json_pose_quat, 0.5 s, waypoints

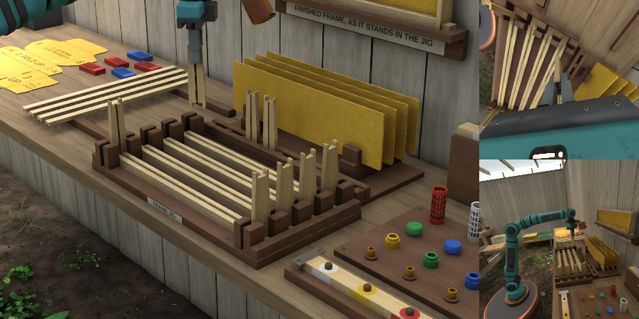R 773 -102 1040, 0 0 -100, 92 38 0, 9. Base. Camera -499 -1037 1550, 76 50 -43, 54 -84 -2
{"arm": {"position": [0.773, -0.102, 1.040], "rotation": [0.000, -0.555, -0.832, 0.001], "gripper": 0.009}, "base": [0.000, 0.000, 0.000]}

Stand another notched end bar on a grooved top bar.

{"arm": {"position": [0.711, -0.048, 1.040], "rotation": [0.001, -0.262, -0.965, -0.002], "gripper": 0.000}}
